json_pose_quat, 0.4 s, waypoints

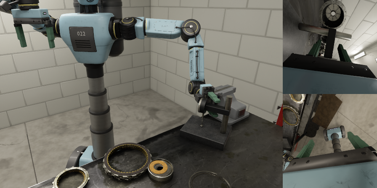R 469 13 394, 0 0 -100, 0 -100 0, 110. L 355 685 135, 94 33 0, 0 -1 100, 55. Camera 1130 557 536, -89 -21 -42, -22 98 -2
{"right": {"position": [0.469, 0.013, 0.394], "rotation": [0.000, 1.000, -0.001, 0.001], "gripper": 0.110}, "left": {"position": [0.355, 0.685, 0.135], "rotation": [0.405, 0.412, 0.575, 0.579], "gripper": 0.055}}

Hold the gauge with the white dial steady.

{"left": {"position": [0.368, 0.691, 0.135], "rotation": [0.406, 0.412, 0.572, 0.582]}}
